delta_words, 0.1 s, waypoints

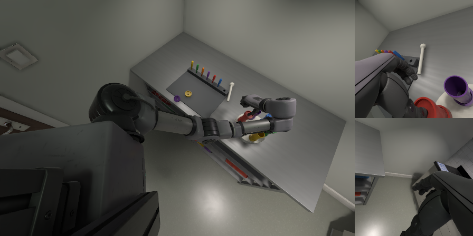R 380 390 -393, 0 100 0, 99 0 15, 96, tips 15 -12 123, 26 105 124, 5 106 125, -16 106 122, -40 102 103. L 402 619 336, -4 100 -2, 21 -1 -98, 57, tips 14 -11 124, 24 -83 126, 5 -83 125, -11 -40 66, -27 -37 59. Base. Head 81 66. Camera 1617, 0 91 41, 100 0 0

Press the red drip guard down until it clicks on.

R left 1 L left 3 down 9 near 1 tipaway 0 close 1t501500500i500500500m500500500r500500500l500500500 B500501500
